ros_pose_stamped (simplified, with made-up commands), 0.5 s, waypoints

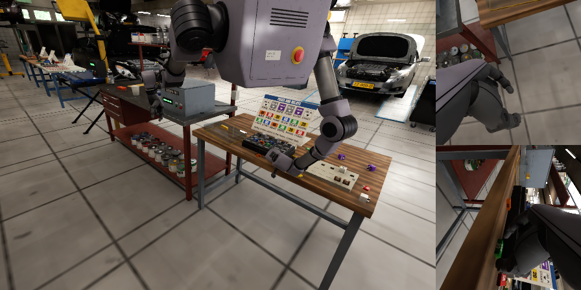R 192 -333 16, 26 -77 -59, 97 22 14, 24, tips 15 19 124, 23 73 125, 5 43 74, -11 40 66, -27 37 60. L 598 259 217, -46 34 -82, -51 65 56, 24, tips 15 -20 124, 23 -73 125, 5 -44 74, -11 -40 66, -27 -38 59. Base. Camera -567 431 631, 80 -40 -46, -43 -90 4
right_pose: {position: {x: 0.1923, y: -0.3327, z: 0.0161}, orientation: {x: 0.582, y: 0.676, z: -0.232, w: 0.389}}
right_gripper: {position: 0.0239}
right_thumb: {thumb_x: 0.0149, thumb_y: 0.0193, thumb_z: 0.1243}
right_index: {index_x: 0.0228, index_y: 0.0731, index_z: 0.1255}
right_middle: {middle_x: 0.0050, middle_y: 0.0432, middle_z: 0.0742}
right_ring: {ring_x: -0.0113, ring_y: 0.0402, ring_z: 0.0660}
right_little: {little_x: -0.0270, little_y: 0.0374, little_z: 0.0595}
left_pose: {position: {x: 0.5983, y: 0.2592, z: 0.2172}, orientation: {x: 0.334, y: -0.893, z: -0.254, w: 0.165}}
left_gripper: {position: 0.0235}
left_thumb: {thumb_x: 0.0145, thumb_y: -0.0197, thumb_z: 0.1240}
left_index: {index_x: 0.0228, index_y: -0.0727, index_z: 0.1252}
left_middle: {middle_x: 0.0050, middle_y: -0.0437, middle_z: 0.0738}
left_ring: {ring_x: -0.0113, ring_y: -0.0401, ring_z: 0.0663}
left_little: {little_x: -0.0271, little_y: -0.0377, little_z: 0.0595}
base: {forward: 0.0000, left: 0.0000, turn_left: 0.000}

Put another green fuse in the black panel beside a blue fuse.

right_pose: {position: {x: 0.1921, y: -0.3329, z: 0.0082}, orientation: {x: 0.582, y: 0.676, z: -0.232, w: 0.387}}
right_gripper: {position: 0.0155}
right_thumb: {thumb_x: 0.0153, thumb_y: 0.0264, thumb_z: 0.1241}
right_index: {index_x: 0.0223, index_y: 0.0665, index_z: 0.1254}
right_middle: {middle_x: 0.0050, middle_y: 0.0432, middle_z: 0.0740}
right_ring: {ring_x: -0.0113, ring_y: 0.0402, ring_z: 0.0665}
right_little: {little_x: -0.0272, little_y: 0.0380, little_z: 0.0597}
left_pose: {position: {x: 0.5982, y: 0.2590, z: 0.2171}, orientation: {x: 0.334, y: -0.893, z: -0.254, w: 0.165}}
left_gripper: {position: 0.0236}
left_thumb: {thumb_x: 0.0144, thumb_y: -0.0195, thumb_z: 0.1240}
left_index: {index_x: 0.0226, index_y: -0.0728, index_z: 0.1252}
left_middle: {middle_x: 0.0050, middle_y: -0.0435, middle_z: 0.0742}
left_ring: {ring_x: -0.0112, ring_y: -0.0398, ring_z: 0.0662}
left_little: {little_x: -0.0267, little_y: -0.0377, little_z: 0.0597}
